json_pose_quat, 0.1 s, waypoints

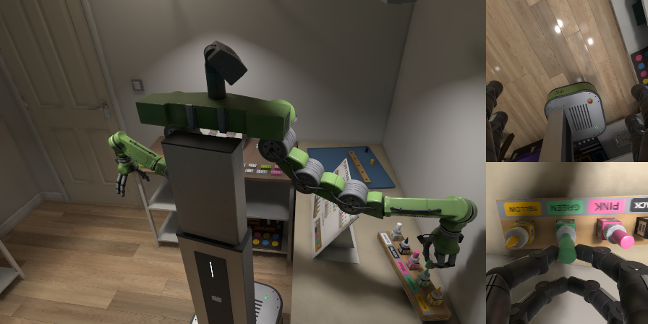R 35 -789 161, 2 -1 -100, 93 36 2, 11, tips 18 -13 146, 18 14 145, -18 5 142, -18 -4 142. L 77 543 187, 0 0 -100, 96 -30 0, 126, tips 18 74 147, 18 -74 147, -18 -74 147, -18 74 147. Base. Camera -840 -441 1061, 78 32 -54, 35 -94 -5
{"right": {"position": [0.035, -0.789, 0.161], "rotation": [0.014, 0.565, 0.825, 0.002], "gripper": 0.011, "thumb": [0.018, -0.013, 0.146], "index": [0.018, 0.014, 0.145], "middle": [-0.018, 0.005, 0.142], "ring": [-0.018, -0.004, 0.142]}, "left": {"position": [0.077, 0.543, 0.187], "rotation": [0.001, -0.805, -0.593, -0.002], "gripper": 0.126, "thumb": [0.018, 0.074, 0.147], "index": [0.018, -0.074, 0.147], "middle": [-0.018, -0.074, 0.147], "ring": [-0.018, 0.074, 0.147]}, "base": [0.000, 0.000, 0.000]}

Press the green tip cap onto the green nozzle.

{"right": {"position": [0.035, -0.790, 0.153], "gripper": 0.001, "thumb": [0.018, 0.014, 0.131], "index": [0.018, -0.024, 0.122], "middle": [-0.018, -0.022, 0.124], "ring": [-0.018, 0.023, 0.124]}, "left": {"rotation": [0.000, -0.805, -0.593, -0.001]}}
